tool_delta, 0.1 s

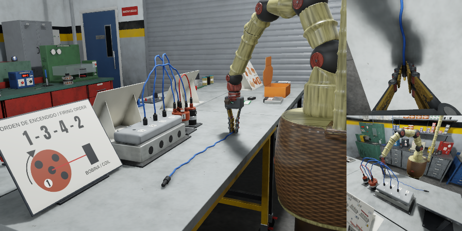R 309 459 1635, 0 100 0, -83 0 56, 13. Base. Camera 480, -1 22 98, 100 4 0

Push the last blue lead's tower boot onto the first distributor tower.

R502506478500507502487 B500500500
